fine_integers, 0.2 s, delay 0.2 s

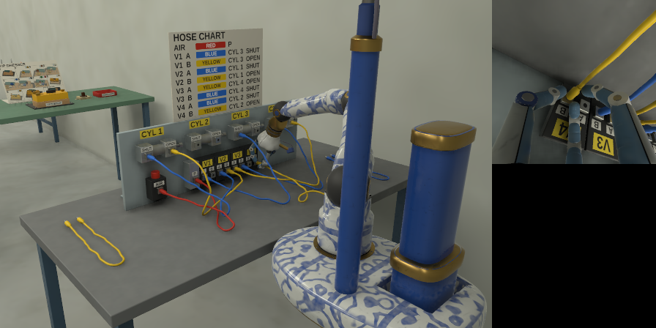R 662 -255 71, 48 1 -88, 0 100 1, 25, tips 0 -22 146, 20 11 147, -14 9 145. Base. Camera -561 889 647, 71 -62 -33, -66 -75 0
66203,-25483,7088,-26,26465,103,2497,0,-2227,14640,1973,1113,14712,-1395,887,14495,0,0,0

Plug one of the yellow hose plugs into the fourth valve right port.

65911,-25304,8945,-28,26500,104,3639,0,-2226,14707,1956,1113,14716,-3013,1600,14991,25,-3,7
